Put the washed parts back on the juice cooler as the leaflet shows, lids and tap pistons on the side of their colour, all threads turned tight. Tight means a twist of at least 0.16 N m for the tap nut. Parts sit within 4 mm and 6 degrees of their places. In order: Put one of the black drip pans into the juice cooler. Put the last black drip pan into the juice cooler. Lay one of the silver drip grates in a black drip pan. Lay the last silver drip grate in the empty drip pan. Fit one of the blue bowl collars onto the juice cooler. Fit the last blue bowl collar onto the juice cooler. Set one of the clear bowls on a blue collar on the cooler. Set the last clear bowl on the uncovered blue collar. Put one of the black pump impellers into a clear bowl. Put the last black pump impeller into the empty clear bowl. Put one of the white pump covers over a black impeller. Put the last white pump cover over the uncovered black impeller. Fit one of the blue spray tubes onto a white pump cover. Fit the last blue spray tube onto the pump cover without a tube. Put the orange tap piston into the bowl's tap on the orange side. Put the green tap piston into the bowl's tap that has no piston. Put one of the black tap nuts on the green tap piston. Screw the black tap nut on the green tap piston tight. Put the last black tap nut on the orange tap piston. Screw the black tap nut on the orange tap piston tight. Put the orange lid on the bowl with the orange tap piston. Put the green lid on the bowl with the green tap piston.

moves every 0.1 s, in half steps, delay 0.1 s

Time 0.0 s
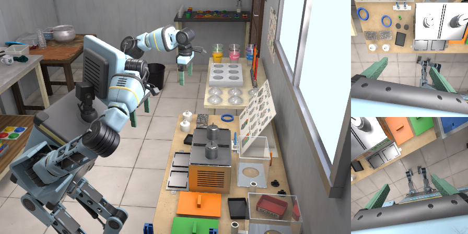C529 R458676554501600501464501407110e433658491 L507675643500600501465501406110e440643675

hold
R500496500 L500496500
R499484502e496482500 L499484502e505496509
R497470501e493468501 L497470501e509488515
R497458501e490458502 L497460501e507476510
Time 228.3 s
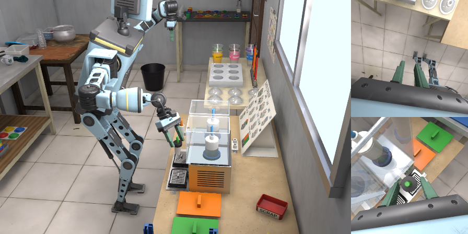C529 R496723578538586465431501428054e398673599 L488678815500600500487500401025e457654879

R494456515500498500500
R481450542500494500503
R472456573500490500500
R468478591499488502500
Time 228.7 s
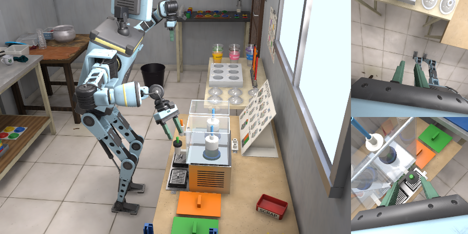C529 R493714585539585466433501425057e395672599 L488678815500600500487500401025e457654879

R470502598500488500500
R475522601502488501500
R480532600502486501500
R490534601500484500500
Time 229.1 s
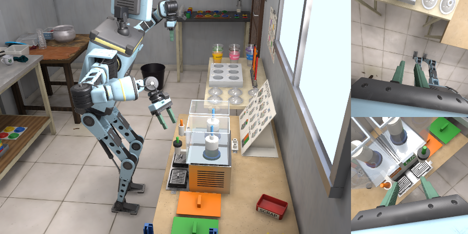C529 R487715606542585469441501420057e390671600 L488678815500600500487500401025e457654879

R499536602500484500500
R509542598502484501500
R520548592502482501500
R533552589502482501500
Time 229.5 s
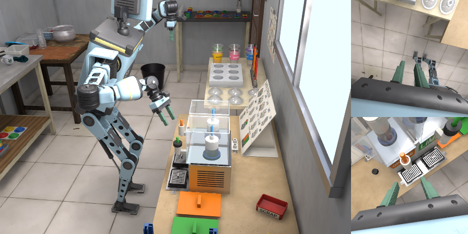C529 R487724628546585475451501413057e396672599 L488678815500600500487500401025e457654879

R544554583500482500500e593518506
R555554574500482500500
R566550564500484500500
R572554556502484501500
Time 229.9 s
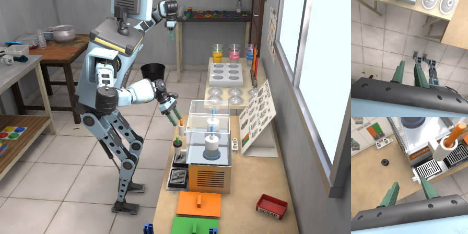C529 R498735646549585481463501407057e416677601 L488677815500600500487500401025e457654879

R579552548500484500500
R583552539500486500500
R586552534500486500500e572522534
R587550525500486500500e568520539
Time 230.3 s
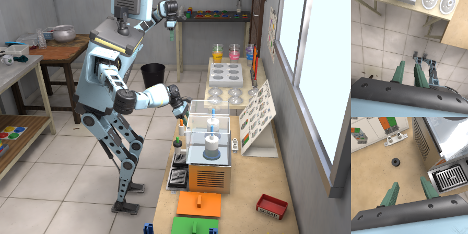C529 R516747656550586487474501404057e435684607 L488678815500600500487500401025e457654879

R590550520501488498500e565522542
R591550516501490498500
R588550513500490500500
R576540507500490500500
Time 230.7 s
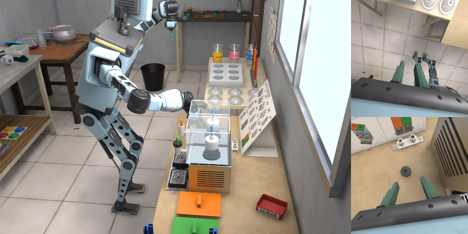C529 R536759661550586492483501402057e450689617 L488678815500600500487500401025e457654879

R557530504
R531516499501496498500
R510504498
hold
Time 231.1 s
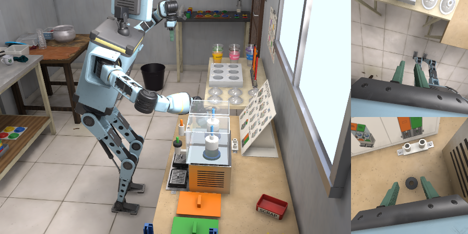C529 R546765663551586495487501401057e457693624 L488678815500600500487500401025e457654879

hold
R499524497500502500500
R499546497e506514511
R498550499e505518513
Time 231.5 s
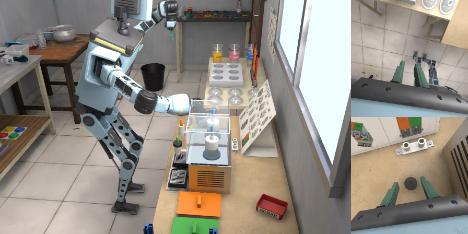C529 R546768662551586494486501401057e457694625 L488678815500600500487500401025e457654879

R500536500498500499500
R497524501
R500512500500500500460
R501504498500500500460
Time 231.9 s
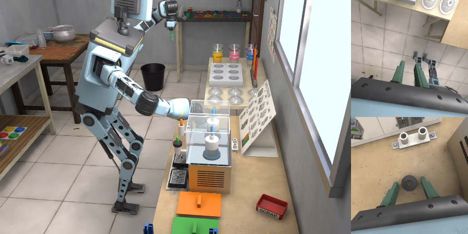C529 R545775662551586494486501401057e458697627 L488678815500600500487500401025e457654879

R500502500500500500460
R500500500500500500460
R500496500500500500490
R497476501500500500490
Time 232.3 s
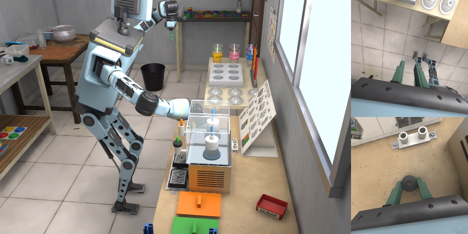C529 R546776662551586494486501401039e458698627 L488678815500600500487500401025e457654879

R493452501500498500490
R476434500500492500500
R456426500500484500500
R446420498500480500500e455450449
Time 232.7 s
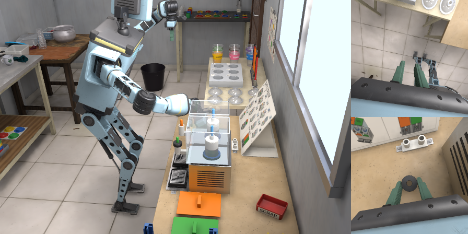C529 R542764662551586496491500400039e456693623 L488678815500600500487500401025e457654879

R443418496499478502500e448448449
R442418494501478503500e444454453
R441420489501476503500e440458458
R445416486500474500500e435456460
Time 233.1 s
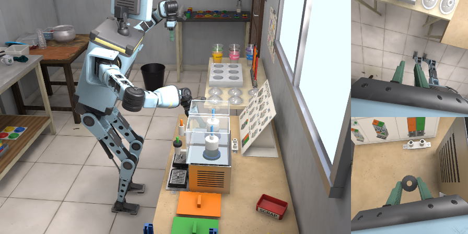C529 R529746661551586504507500400039e444683612 L488678815500600500487500401025e457654879

R444418484500474500500
R446418478500474500500
R450416474500472500500
R453418468501472503500
